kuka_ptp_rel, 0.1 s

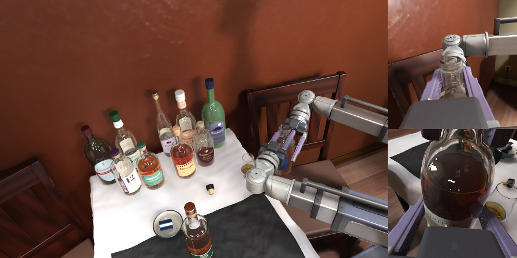R joints -24 116 146 63 -97 -94, 543 280 133, -47 76 -45, 85 53 0, 71. L joints 39 35 44 90 -97 -90, 550 270 241, 53 -85 0, -85 -53 1, 30. Torso joints 501. Camera 11 748 922, 71 -20 -67, -38 -92 -13

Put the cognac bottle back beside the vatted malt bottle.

R: GRIP(80.0)
L: GRIP(0.0)
